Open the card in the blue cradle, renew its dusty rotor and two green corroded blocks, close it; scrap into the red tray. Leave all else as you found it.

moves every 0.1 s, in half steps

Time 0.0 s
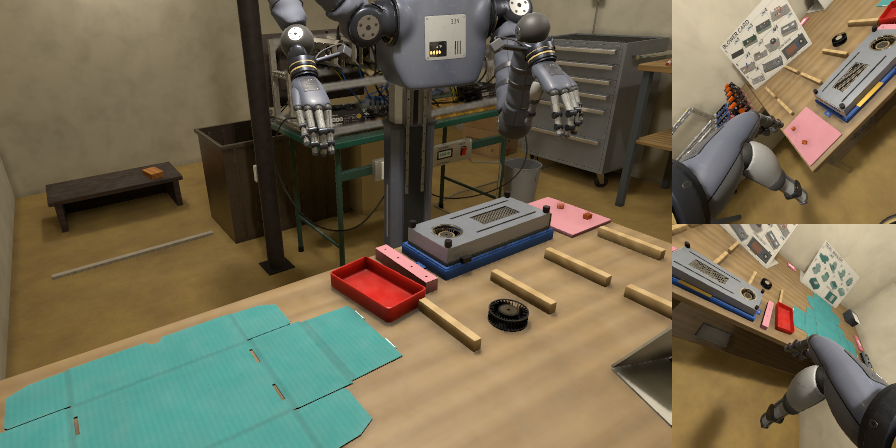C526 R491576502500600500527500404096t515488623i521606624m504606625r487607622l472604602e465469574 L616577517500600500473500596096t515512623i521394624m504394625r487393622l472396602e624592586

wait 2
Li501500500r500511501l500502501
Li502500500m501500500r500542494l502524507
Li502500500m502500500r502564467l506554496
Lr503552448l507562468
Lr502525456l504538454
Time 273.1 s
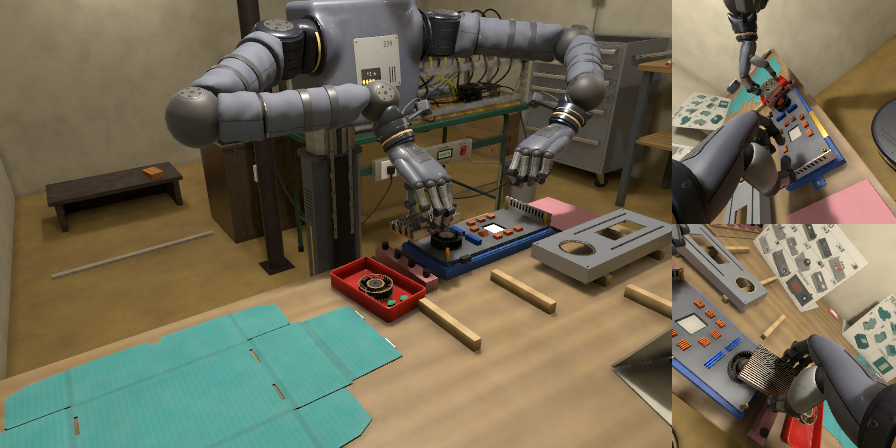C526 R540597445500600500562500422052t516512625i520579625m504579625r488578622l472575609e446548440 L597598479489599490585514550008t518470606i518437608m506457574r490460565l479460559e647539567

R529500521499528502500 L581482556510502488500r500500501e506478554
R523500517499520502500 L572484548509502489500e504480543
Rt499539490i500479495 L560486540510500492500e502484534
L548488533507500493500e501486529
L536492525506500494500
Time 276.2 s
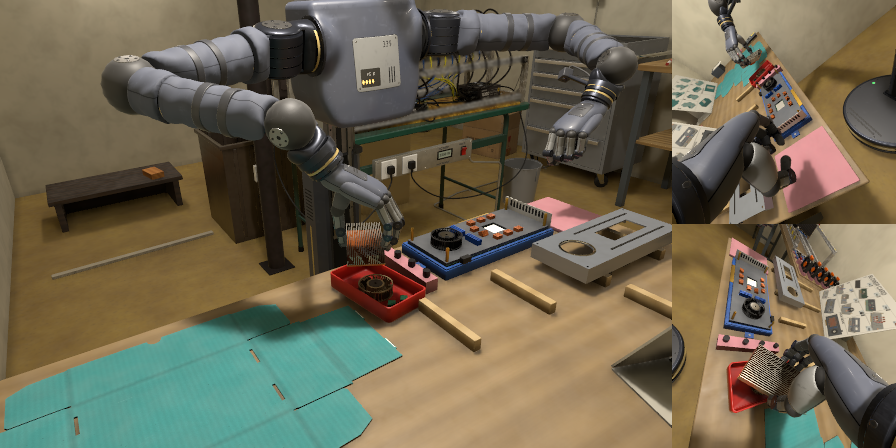C526 R510595423500600500600500499052t515512625i521578625m504579625r488579622l472575609e416536455 L618593494500600500586500550008t518470606i518437608m506457574r490460566l478461559e648534581

hold
L496500500t500501501i499499500
L475504484498500503500
L449510465497500505500t500501500
L424514447495500508500
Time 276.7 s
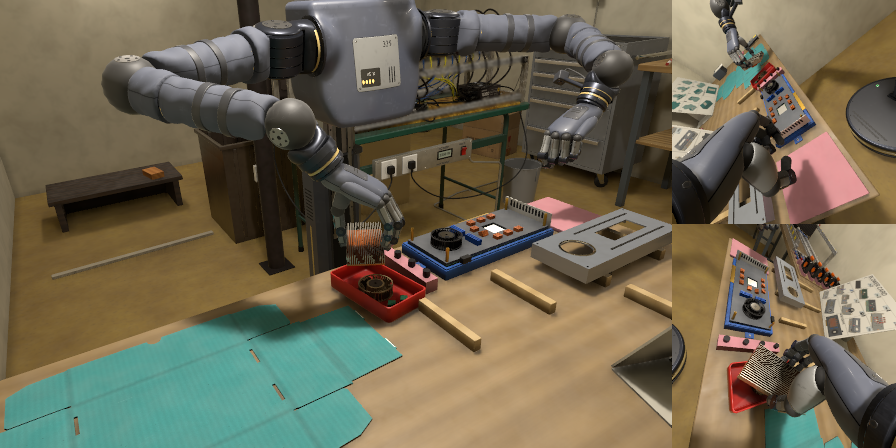C526 R510595423500600500600500500052t516512625i521578625m504579625r488578621l472575609e416536455 L615594492498600499586502550009t518470607i517436608m506457574r490460566l478461559e648535577

L409516435494500510500e496510429
L401516432494500510500
L401516432494500510500
L404516434493500512500
L411516439493500512500e475522423
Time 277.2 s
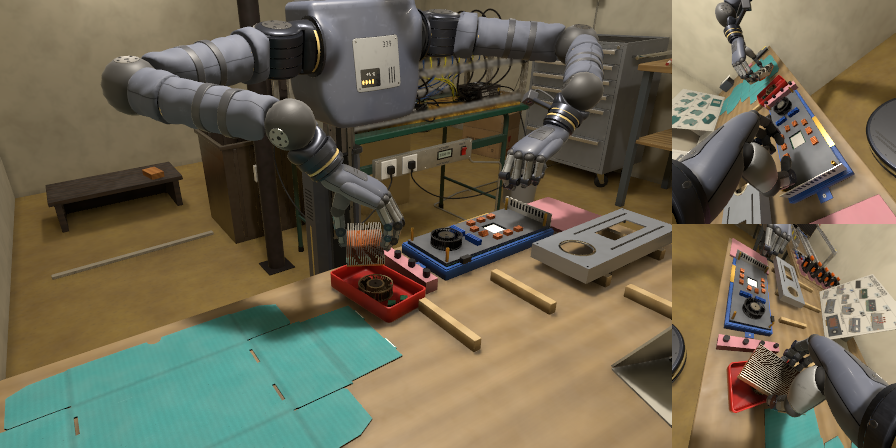C526 R510595423500600500600500500052t516512625i521578625m504579625r488578621l472575609e416536455 L587598472488599494586513549009t518471606i517436608m506456574r490460566l478461559e645540556

L421516445494500510500e475518432
L431516452493500507500e474522441
L445522463494500506500e477524454
L461528473497500505500
L481532485
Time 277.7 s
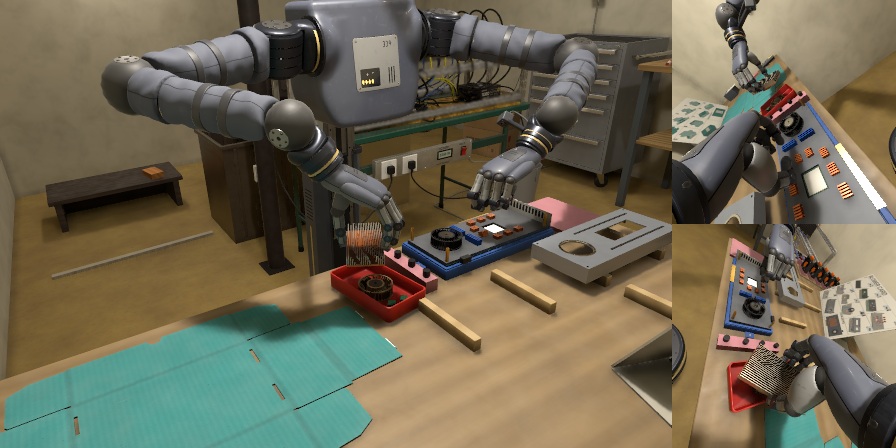C526 R510595423500600500600500500052t516512625i521578625m504579625r488578621l472575609e416536455 L570604460482598490585521548009t518471606i517436608m506456574r490460566l478461559e639546541

L494532498
L501520503
Rt501539490m500488497
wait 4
L502498501
hold
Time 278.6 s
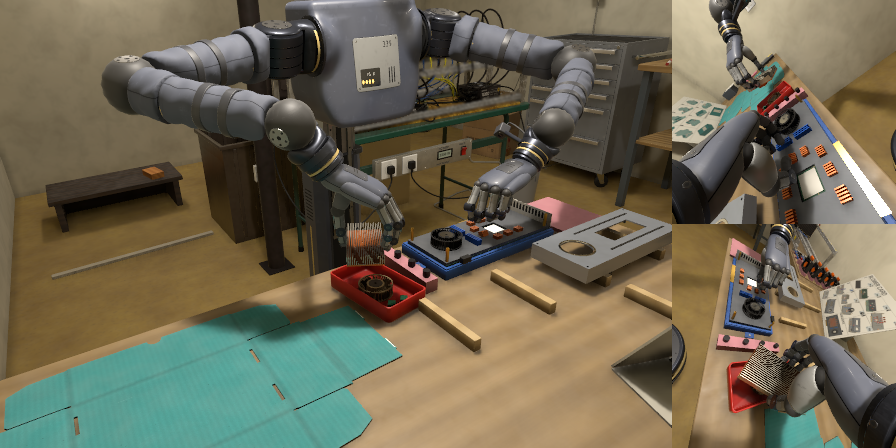C526 R510595423500600500600500500052t516512625i521578625m504579625r488578621l472575609e416536455 L569609459481598490585521548009t518471606i517436608m506456574r490460566l478461559e638549540

hold
hold
R521500516500518500500 L507470507
R542502531501538503500 L518446513501500498500
R556500543499548502500 L541450528502500494500e524460534
R561500546498550499500 L562470544503500492500e528468553
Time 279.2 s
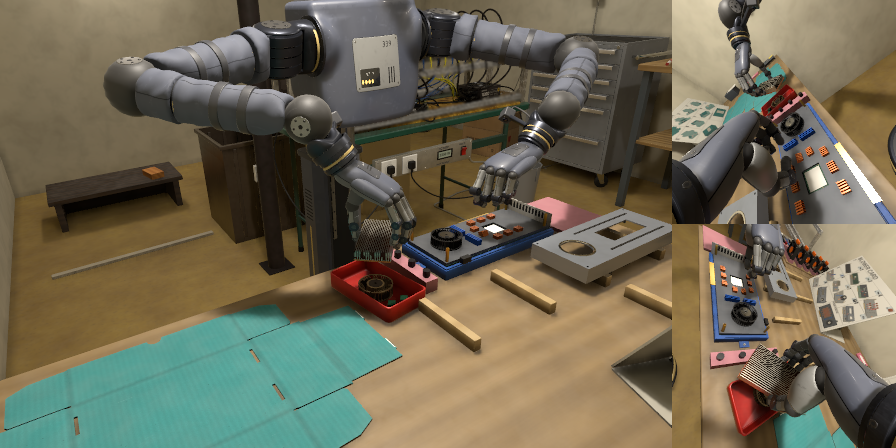C526 R517596428499600500597501477052t516512625i521578625m504579625r488578621l472575609e418536453 L573601462483598490585519548009t518471606i517436608m506456574r490460566l478461559e641543544

R564502548500554500500e543528470 L578482556505500492500e530472569
R566502549500560500500t500539490 L590484564507500493500e528476579
R567500547500560500500 L598484567506500490500
R563500542498556499500 L595486567506500490500
R556500538498548499500 L588486563506500490500
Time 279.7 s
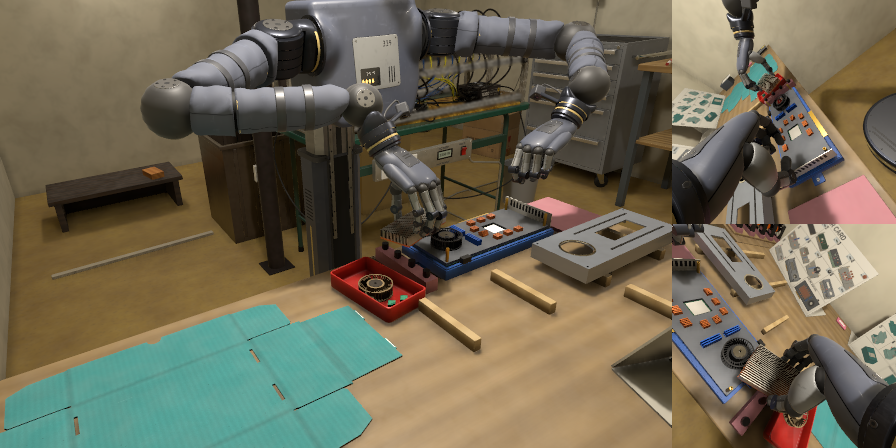C526 R533597440499600500576501436052t515512625i521578625m504579625r488578621l472575609e437545443 L595596478491599494586511549009t518471606i517436608m506456574r490460566l478461559e647538565

R548500533498542499500 L578488556506500490500
R537500528500534500500 L567490547505500492500e504484550
R528500523500526500500 L557490541504500493500e502482542
R519498515500518500500 L547492534503500495500
L538494526503500495500
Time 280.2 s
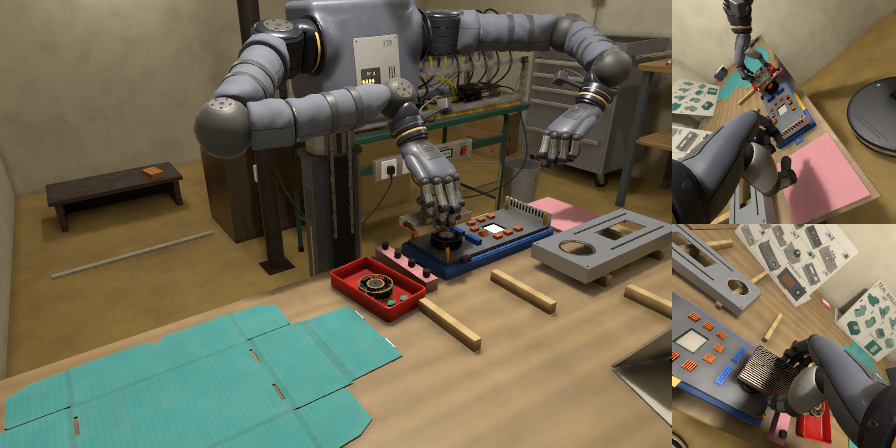C526 R544597448500600499551499414052t515512625i521578625m504579625r488579621l472575609e456552439 L614593492498600498587502550009t518471606i517436608m506456574r490460566l478461559e648534579

R502498501 L524496518
hold
hold
L500500500
hold
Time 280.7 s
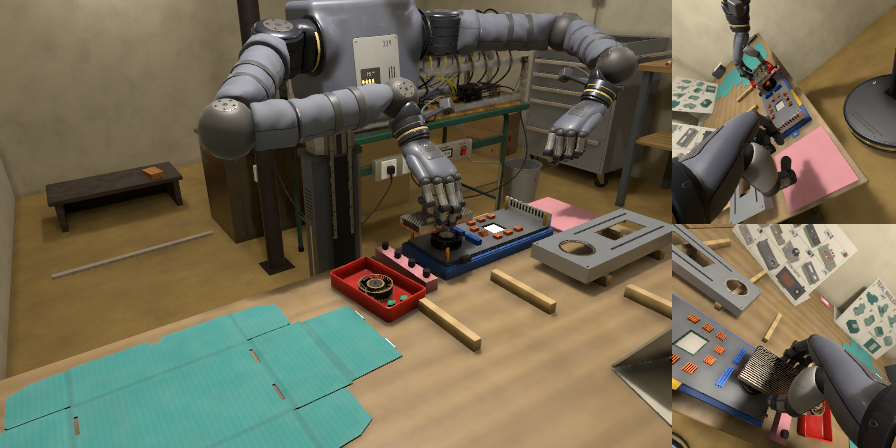C526 R545597448500600500550500413052t515512625i521578625m504579625r488579621l472575609e457552439 L619593495500600499587500550009t518471606i517436608m506456574r490460566l478461559e648534582

R490496494500492500500 Lt500499500i500502499
R470496481500474500500 Lt500496499i501504498m500500498r500499498l501500499
R447496464500456500500 L486500491t500499500i500502499m500500501r499500500l501500500
R428494452502442501500e368450537 L459504474494500501500i500500501m500500501
R423492446503434499500e372446549 L435510457489500502500i500499501r500500501l500500501
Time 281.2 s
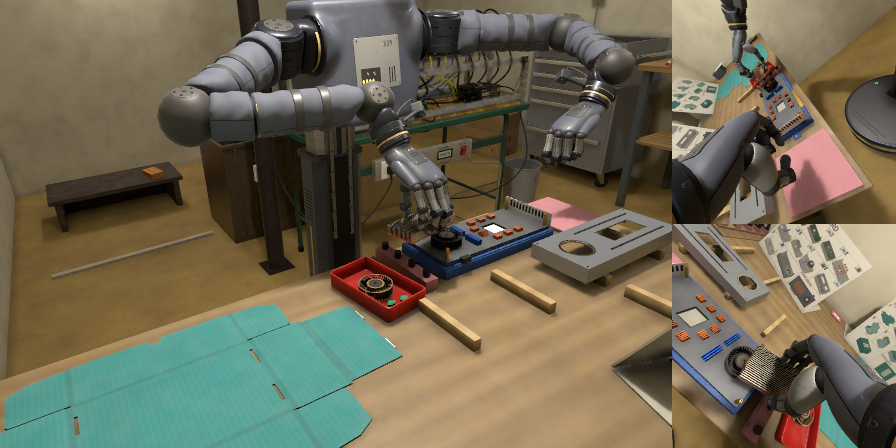C526 R535597441499600500573501432052t515512625i521578625m504579625r488579621l472575609e437545443 L615593492499600498587502550007t518469606i518438607m506457574r490460566l479461559e648534579

R424492447501436498500e393454553 L418514446486500503500
R432492450499442497500e421464547 L409516438485500505500
R439494454501446498500 L404518434484500506500
R446494459501452498500 L402518433482498505500e488516426
R455494467498460499500 L401516435482498505500e485512427
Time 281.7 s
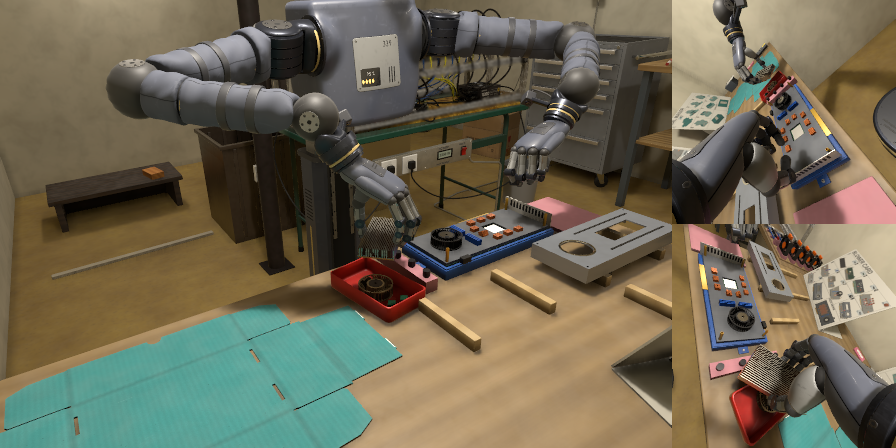C526 R518596429499600501597501474052t515512625i521578625m504579625r488579621l472575609e417537454 L594598477496599486586511549007t518469606i518437608m506457574r490460566l479461560e647538562

R462494474498466499500 L408516439482498505500e481516429
R470496481500472500500 L420516447485498505500e480516435
R481496485500480500500 L435518457488498504500
R492496495 L452528467489498502500
L468536480
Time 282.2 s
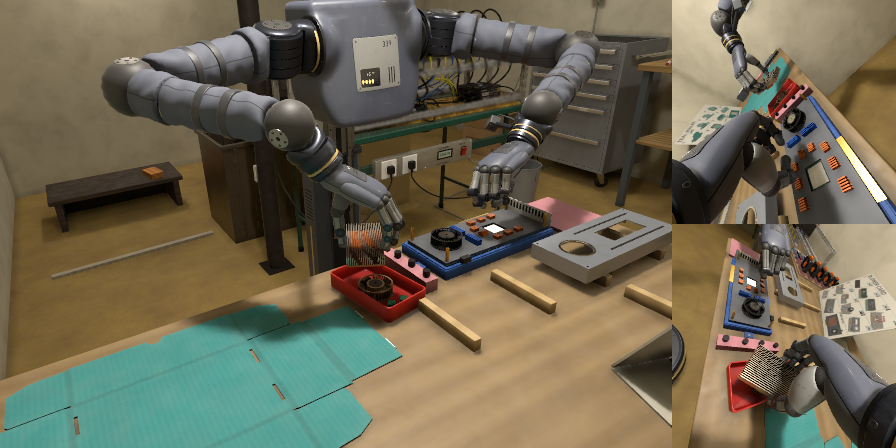C526 R510595423500600500600500499052t515512625i521578625m504579625r488579621l472575609e416536456 L571603460492596473585521549007t518469606i518437608m506457574r490460566l479461560e642543546

L486536491
L498528499
L502514501
hold
R500498500
hold
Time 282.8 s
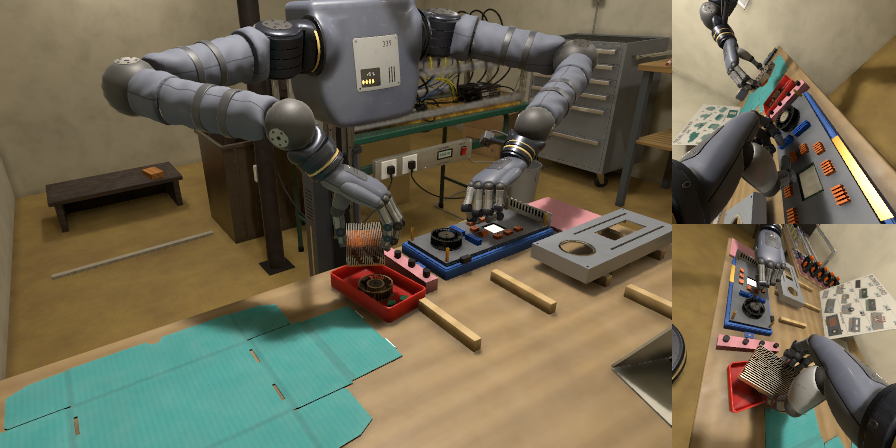C526 R510595423500600500600500499052t515512625i521578625m504579625r488579621l472575609e416536455 L569609459492596472585521549007t518469606i518437608m506457574r490460566l479461560e640546544

L501504503
L501518503
L499526502
L499524502
L499518502
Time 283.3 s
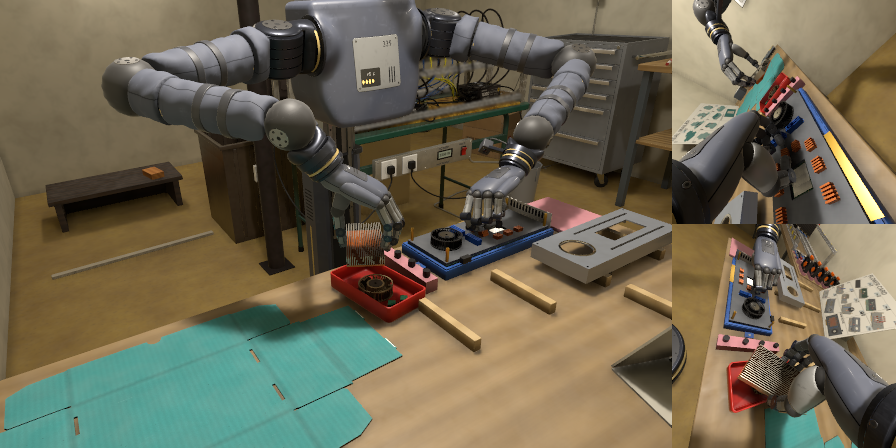C526 R510595423500600500600500499052t515512625i521578625m504579625r488579621l472575609e416536455 L569614460492596472585521549007t518469606i518437608m506457574r490460566l479461560e639549543

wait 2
Lt500500501
hold
Lt500496501i500505500
Lt500495500
Li500505500
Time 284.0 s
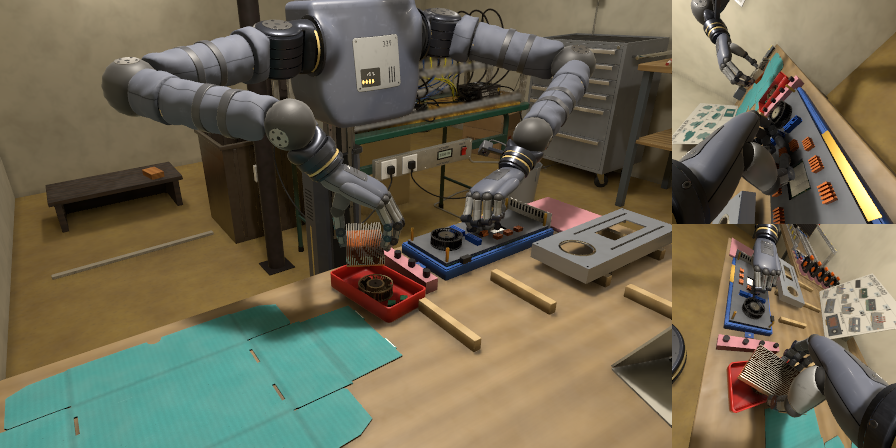C526 R510595423500600500600500499052t515512625i521578625m504579625r488579621l472575609e416536455 L569615460492596472585521549002t517466606i518440608m506457574r490460566l479461560e639549543

Lt500499500
Lt501500499i501503498m500500499r500500499l500500499
Lt501498498i501505497m500500497r500500497l500500497
Li501504497l501500497
Lt500496498i500505498m500500497r500500497
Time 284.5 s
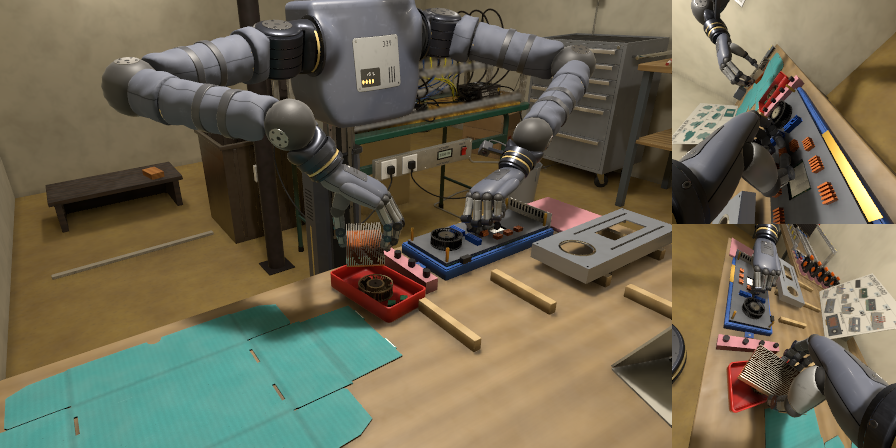C526 R510595423500600500600500499052t515512625i521578625m504579625r488579621l472575609e416536455 L569615460492596472585521549003t518467606i518441608m506457572r490460564l479461557e639549543

Li501505498m500500497r500500497l501499498
Lm500500497l500500498
Lm500500497r500500497l500500498
Lt500497499m500500497r500500497l500500498
hold
